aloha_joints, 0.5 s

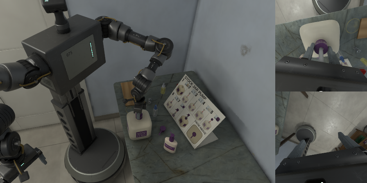R joints -12 119 10 119 -73 23 128, 364 -518 464, 0 0 -100, 0 -100 0, 110. L joints 83 15 -115 109 -67 -15 26, 414 121 179, 0 0 -100, -40 92 0, 43. Torso joints 883. Base. Camera 853 -550 1189, -39 59 -71, 83 56 0
[1.447, 0.265, -2.004, 1.911, -1.169, -0.264, 0.459, 0.39, -0.202, 2.074, 0.177, 2.084, -1.271, 0.399, 2.242, 1.00, 0.883, 0.000, 0.000, 0.000]

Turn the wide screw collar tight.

[1.515, 0.231, -2.114, 1.923, -1.061, -0.238, -0.613, 0.29, -0.201, 2.074, 0.176, 2.083, -1.271, 0.400, 2.240, 1.00, 0.882, 0.000, 0.000, 0.000]
